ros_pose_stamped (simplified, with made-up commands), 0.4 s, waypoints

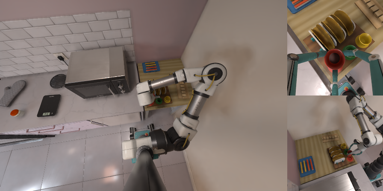R 390 -141 1023, 37 -30 -88, -89 -39 -24, 48, tips 0 -31 199, 26 15 200, -26 15 199. Base. Camera 89 -16 1815, 38 -6 -92, -16 -99 0
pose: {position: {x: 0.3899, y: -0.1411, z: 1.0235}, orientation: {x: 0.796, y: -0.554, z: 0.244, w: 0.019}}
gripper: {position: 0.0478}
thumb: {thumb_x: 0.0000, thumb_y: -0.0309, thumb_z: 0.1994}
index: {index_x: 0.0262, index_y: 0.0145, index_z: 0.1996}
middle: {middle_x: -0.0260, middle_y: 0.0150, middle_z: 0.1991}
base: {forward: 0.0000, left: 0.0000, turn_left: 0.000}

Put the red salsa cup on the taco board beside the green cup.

pose: {position: {x: 0.3740, y: -0.1282, z: 0.9599}, orientation: {x: 0.797, y: -0.554, z: 0.240, w: 0.019}}
gripper: {position: 0.0329}
thumb: {thumb_x: 0.0000, thumb_y: -0.0255, thumb_z: 0.1984}
index: {index_x: 0.0202, index_y: 0.0105, index_z: 0.1986}
middle: {middle_x: -0.0221, middle_y: 0.0100, middle_z: 0.1981}
